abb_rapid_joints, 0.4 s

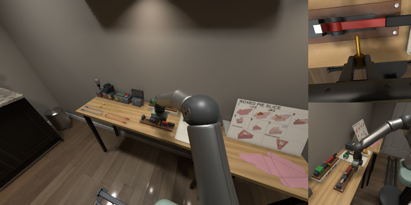R joints -29 39 8 87 -6 55 39, 519 329 86, 0 0 -100, -1 -100 0, 21. Torso joints 502. Camera 14 181 687, 75 28 -60, 35 -94 0
MoveAbsJ [-29.0,38.6,8.0,87.0,-6.0,54.7,39.1], vmax, fine, tool0;
g_MoveTo 20.5;
Set_torso [501.7];

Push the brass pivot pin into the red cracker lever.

MoveAbsJ [-33.3,43.4,7.8,83.6,-6.6,53.5,42.9], vmax, fine, tool0;
g_MoveTo 9.1;
